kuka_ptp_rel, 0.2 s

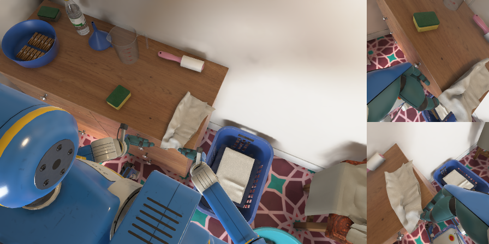R joints -9 69 -41 133 25 -37 137, 343 -162 844, 16 87 -47, 53 -48 -70, 0, tips 14 38 126, 17 52 126, 6 45 63. L joints -14 19 -55 131 -15 -81 150, 313 -25 848, 42 -74 -52, -23 -64 73, 25, tips 15 -19 124, 15 -75 125, 6 -44 74. Torso joints 672. Base. Camera 104 -253 1791, 34 14 -93, 41 -91 2

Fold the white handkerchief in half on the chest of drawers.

R: PTP_REL {A1 -0.07, A2 0.10, A3 0.10, A4 0.21, A5 -0.02, A6 -0.10, A7 0.09}
L: PTP_REL {A1 3.27, A2 2.40, A3 -4.63, A4 -0.71, A5 -4.65, A6 0.12, A7 2.83}
SET_torso({t1 -0.9})
